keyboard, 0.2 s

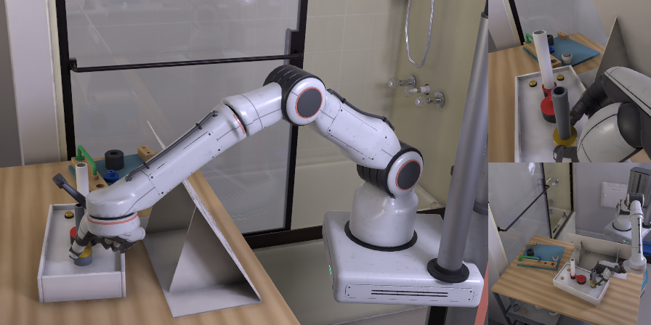R -309 794 1271, -54 80 25, 42 0 91, 18, tips 20 39 176, 22 92 178, 9 63 90, -14 59 81, -31 59 73. Base. Camera 886, 2 42 91, 100 -4 0

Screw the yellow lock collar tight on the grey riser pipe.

> a1 s1 e8 x15
